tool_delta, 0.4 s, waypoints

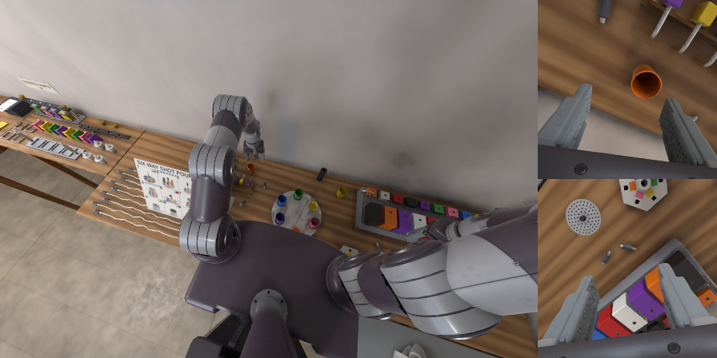R 477 587 94, 0 100 1, -65 -1 76, 62. L -72 775 557, 0 100 0, -100 0 1, 70. Base. Camera 915, 0 87 49, 100 0 0

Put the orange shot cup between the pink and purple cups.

R500500500500500500500 L493530521499499502500
